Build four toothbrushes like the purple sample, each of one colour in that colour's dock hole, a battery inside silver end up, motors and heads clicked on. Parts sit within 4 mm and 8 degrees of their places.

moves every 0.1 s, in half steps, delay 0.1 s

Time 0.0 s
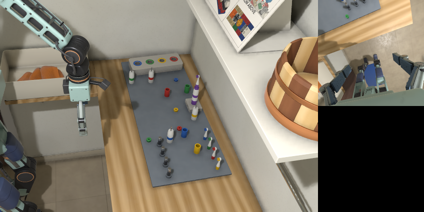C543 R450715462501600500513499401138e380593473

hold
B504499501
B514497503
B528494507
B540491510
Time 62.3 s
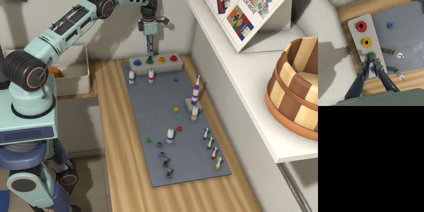C543 R507750618509600502523500403013e456653546

R500510500
R500510500
R500512500
R500512500
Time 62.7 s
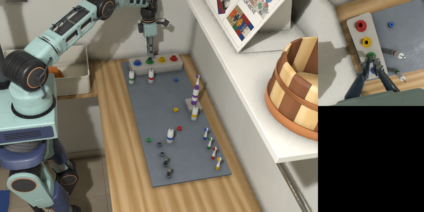C543 R507753618509600502523500403013e456654547

R500510500
R500510500
R500510500
R500512500
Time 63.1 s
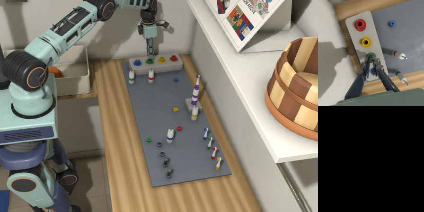C543 R507755618509600502523500403013e456655547

R500510500
R500510500
R500510500
R500508500
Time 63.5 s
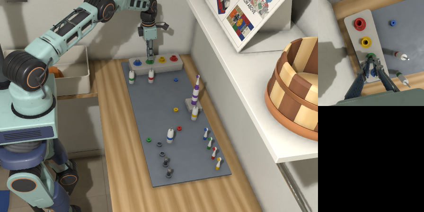C543 R507757618509600502523500403013e456657547

R500504500
hold
hold
R500502500498500501513
hold
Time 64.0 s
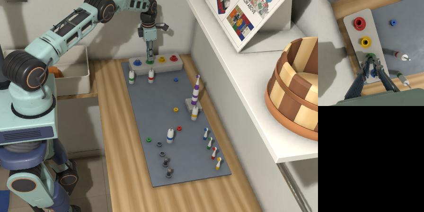C543 R507758618509600502523500403013e456658547

hold
hold
R500494500
R500484500
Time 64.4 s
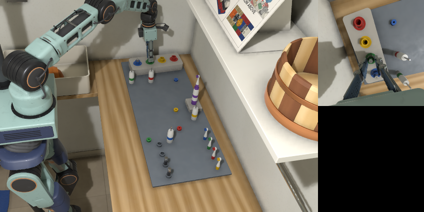C543 R507759618509600501523499403026e456658548

R500472497
R501462492
R505458474
R508460448500500497500
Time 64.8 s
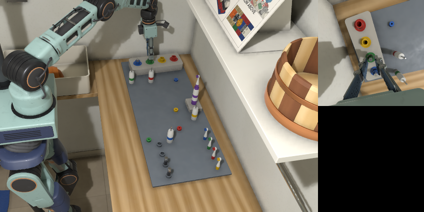C543 R507752616509600502523500403026e456650545

R510468424
R510474409
R515482398499500498500
R514488393500500497500e507430437
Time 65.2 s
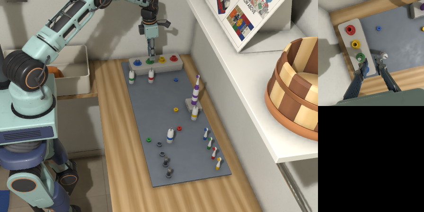C543 R509745599511599502523500403026e456632534

R512492395
R512494392499500498500
R512496395499500498500
R512496395499500496500
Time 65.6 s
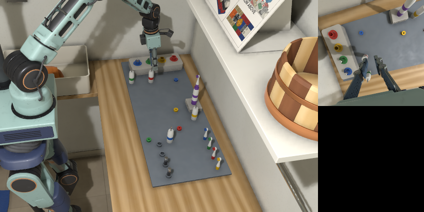C543 R512744579513599503523500403026e457622524

R514498393
R512500395500502497500
R514500393500502497500
R514500393499500496500
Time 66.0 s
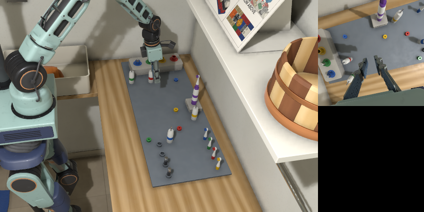C543 R514743555516599504522500403026e456613512

R515502395
R513502396500500497500
R512502395500500497500
R512502395499500496500
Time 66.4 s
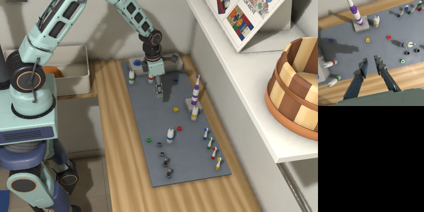C543 R517744529519598504522500403026e456607497

R514506393
R513506396500500497500
R513506396500500497500
R512508395499500496500
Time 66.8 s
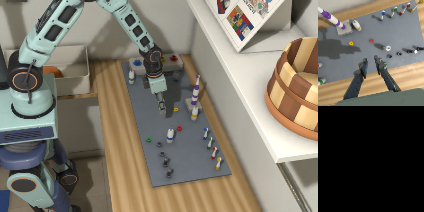C543 R519745509521598505523500403026e457605487

R513510396
R514512393500502497500
R515514395
R512518397500500497500
